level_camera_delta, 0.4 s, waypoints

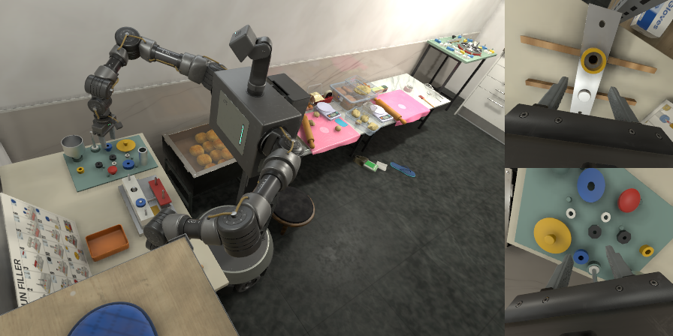R -488 1018 1062, 0 100 -1, -25 0 -97, 58. L -124 1050 475, 0 100 0, -69 0 -73, 72. Base. Camera 1118, 12 71 70, 99 -17 0

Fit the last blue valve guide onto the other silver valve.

R475523534500486501500 L500500500 B500500500
